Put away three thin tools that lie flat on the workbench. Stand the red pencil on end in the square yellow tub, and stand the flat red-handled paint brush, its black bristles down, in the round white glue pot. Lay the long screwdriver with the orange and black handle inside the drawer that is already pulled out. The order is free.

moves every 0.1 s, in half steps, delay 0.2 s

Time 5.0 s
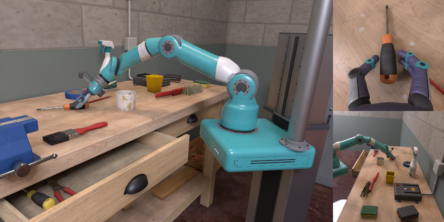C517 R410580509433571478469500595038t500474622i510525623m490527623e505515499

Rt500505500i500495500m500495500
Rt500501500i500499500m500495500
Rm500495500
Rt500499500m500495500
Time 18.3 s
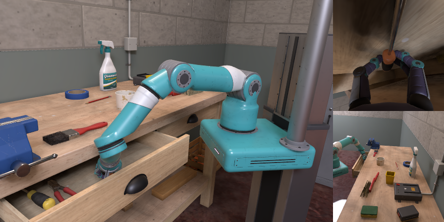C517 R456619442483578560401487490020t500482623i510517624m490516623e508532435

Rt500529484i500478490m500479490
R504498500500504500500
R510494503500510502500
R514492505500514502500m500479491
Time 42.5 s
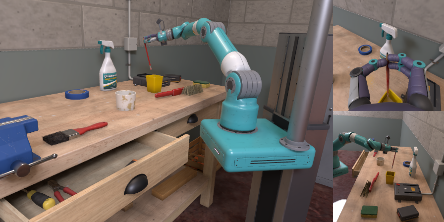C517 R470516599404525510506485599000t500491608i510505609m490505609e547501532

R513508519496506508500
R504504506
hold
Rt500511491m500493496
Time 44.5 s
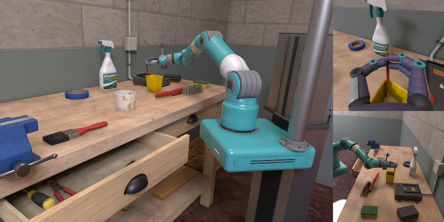C517 R472544604403517516515492599000t500491608i510505609m490505609e547510537

hold
Rt500508494i500494497m500495498
Rt500503498i500498499m500498499
Rt500499500i500501500m500501500
Rt500498500i500502500m500502500
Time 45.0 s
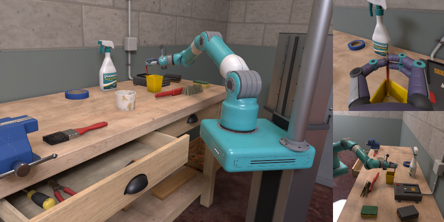C517 R471545604403517516515493599000t500491608i510505610m490505610e547511538

Rt500496500i500504500m500504500
Rt500495500i500505500m500505500
Rt500493500i500510500m500510500
Rt500495500
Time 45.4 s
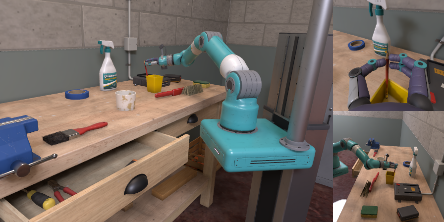C517 R471545604403518516515493599006t500488608i510508610m490508610e547511538

hold
hold
hold
hold
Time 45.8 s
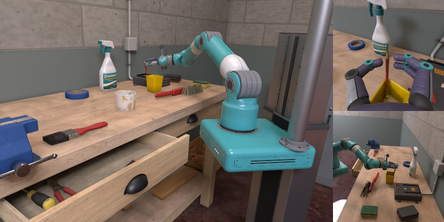C517 R471545604403517516515493599020t500482608i510517610m490516610e547511538

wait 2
R520496497t500493500i500507500m500507500
R543490493t500489500i500511500m500511500
R557484489
R561476486500498500500i500506499
R550460473504494492500t500498500
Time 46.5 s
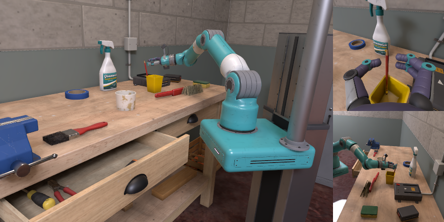C517 R476544604403517516515493599030t500477608i510522610m490522610e549508537

R535444454509488485500
R516436429512482475500
R500438410512478469500
R481456393510474463500
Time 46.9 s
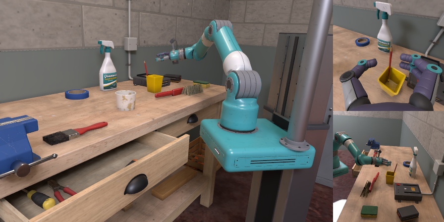C517 R487536597403522513511488599042t500471608i510527609m490528610e556497531

R465478386506472460500
R453500385502472462500
R447516387500474464500
R443524388500474466500
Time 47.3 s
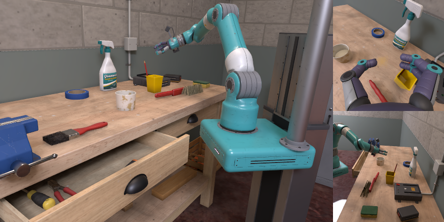C517 R484527575411546499489481598042t500471608i510528609m490528610e555484516

R443528390500474470500
R446534393500476472500
R448534393500476474500
R451534391501476476500
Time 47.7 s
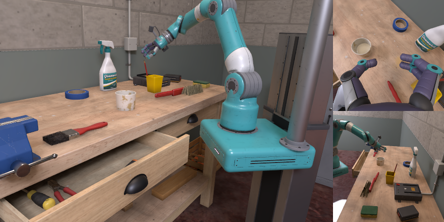C517 R472532550427566484467486593042t500471608i510528609m490528610e549480506

R453538389503476476500
R457540389503478476500
R461542389503480478500
R463542390505480478500
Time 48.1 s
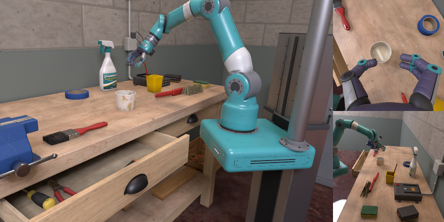C517 R462540526445579474449492586042t500471608i510528609m490528610e542479499

R465544390507480480500
R465546390507482482500
R467548390507482482500
R468548394509484485500
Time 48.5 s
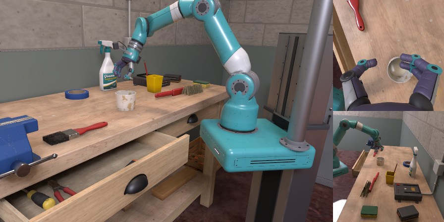C517 R454550502463588471436498576042t500471608i510528609m490528610e533482492

R472548398511486489500
R478546406511488491500
R481540417508490493500
R484536429506492494500
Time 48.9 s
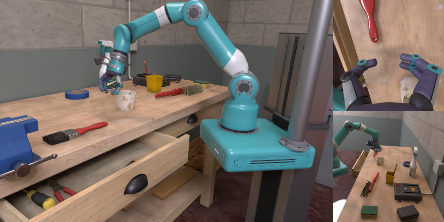C517 R448561478477594475427501568042t500471608i510528609m490528610e522487483

R488532439506492496500
R491526451504494498500
R494520462504496498500
R497510478
